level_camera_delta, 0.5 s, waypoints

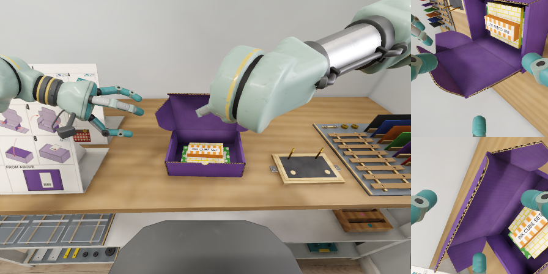R 49 214 366, -1 54 84, -9 84 -54, 99, tips 0 -58 147, 50 29 147, -50 29 147. L -188 248 355, 83 51 22, -42 84 -34, 99, tips 0 58 146, 50 -29 146, -50 -29 146. Base. Head 0 43. Camera 474, 0 68 73, 100 0 0

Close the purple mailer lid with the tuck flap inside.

R534495479473523571501t500500500i500500500m500500500 L508496519500500500501t500499501i500500500m500500500 B500499500
